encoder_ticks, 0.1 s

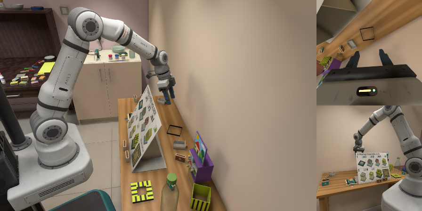R joints -5 25 100 -23 47 72, 629 -17 201, 19 -27 -94, 80 60 -1, 60. Torso joints 440. Base. Camera 90 -715 734, 46 70 -55, 84 -54 3
1995,2334,3187,1790,2581,2867,60,440,0,0,2048

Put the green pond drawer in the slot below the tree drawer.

1933,2395,3119,1786,2618,2972,60,440,0,0,2048
